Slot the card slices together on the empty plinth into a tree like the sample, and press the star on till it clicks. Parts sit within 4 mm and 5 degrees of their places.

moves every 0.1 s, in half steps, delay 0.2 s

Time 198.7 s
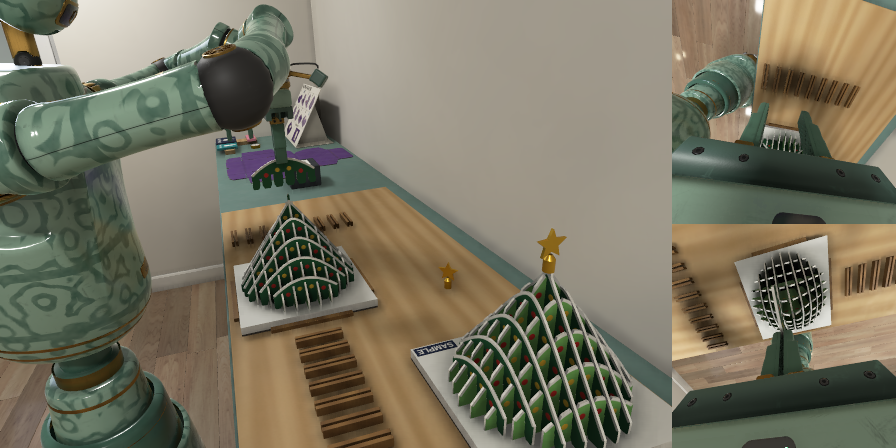C522 R468553460500600499525499403002e467513390 L437552526501600500597499524040e383514572

R491584541
R494588527
R497582514
R497570505
R498556503e497544501
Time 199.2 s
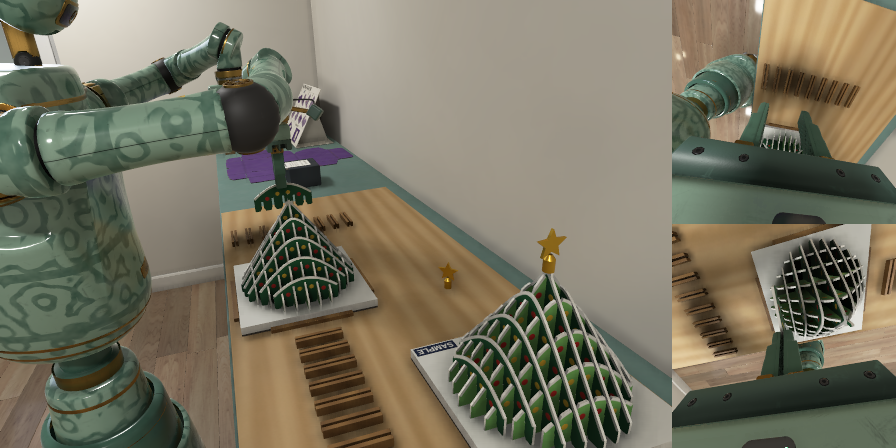C522 R465573471500600500525500403002e467526399 L437552526501600500597499524040e383514572

R499538502
R500522500
R499510497
hold
hold
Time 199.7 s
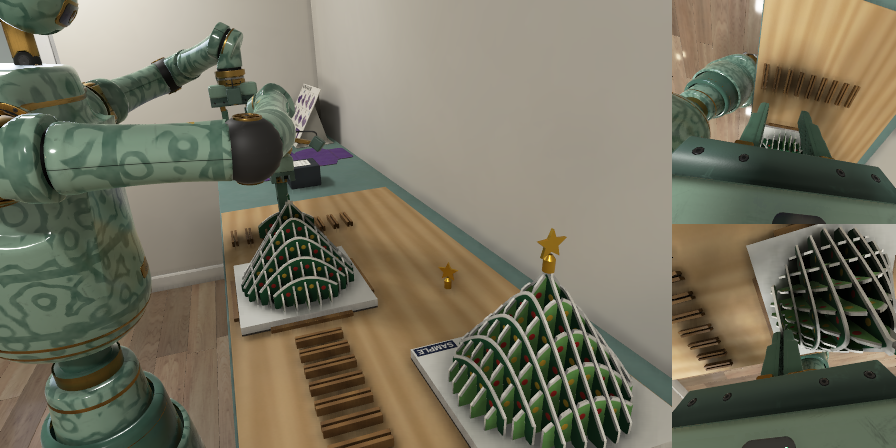C522 R465584472500600500525500403002e466533399 L437552526501600500597499524040e383514572

hold
R498506499
R498514499
R498522499
R500528500
R500528500
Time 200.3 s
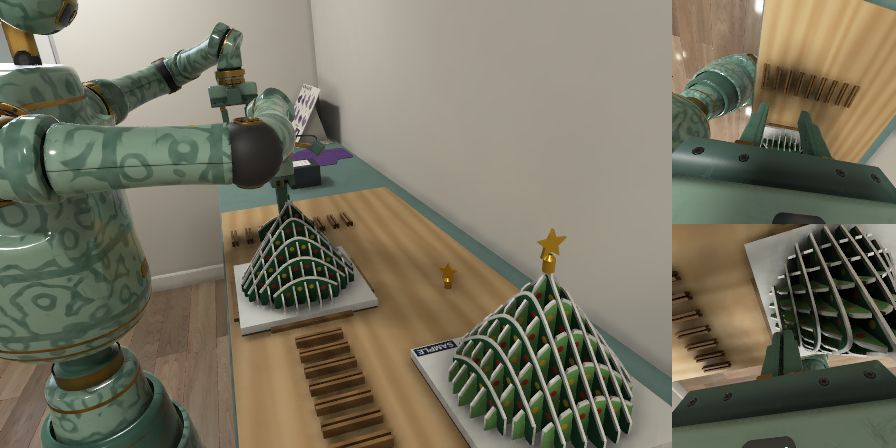C522 R465587472500600500525500403002e466535399 L437552526501600500597499524040e383514572

R498524499
R498516499
R500512500
hold
hold
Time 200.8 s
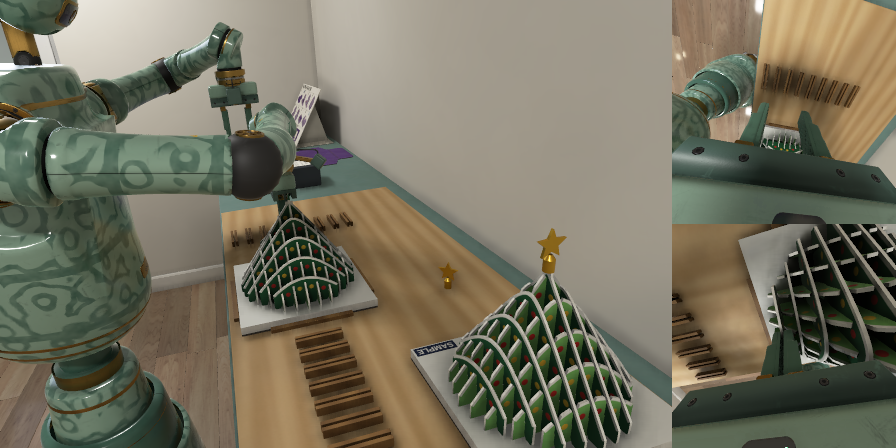C522 R465593472500600500525500403002e465538399 L437552526501600500597499524040e383514572

hold
R498498499500500500510
R498498499500500500505
R498492499
R501478498
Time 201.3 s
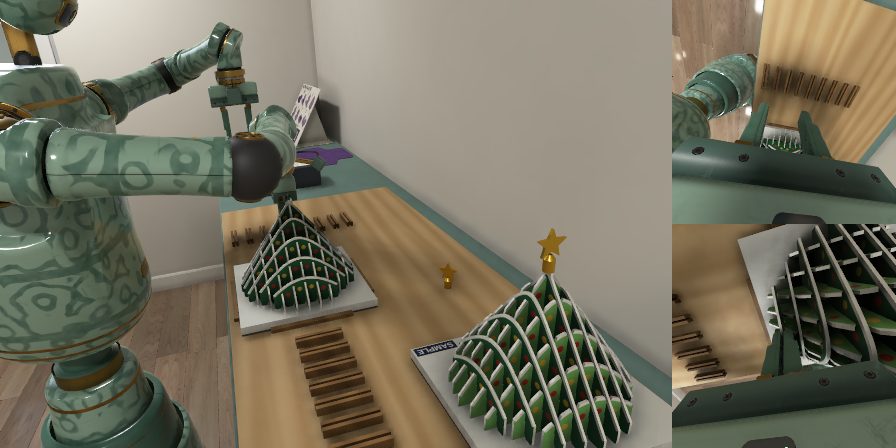C522 R465593472500600500525500403005e465538399 L437552526501600500597499524040e383514572

R505460496500502500500
R511446493500504500500
R528438484500510500500
R549436470500520500500
R567442460500526500500
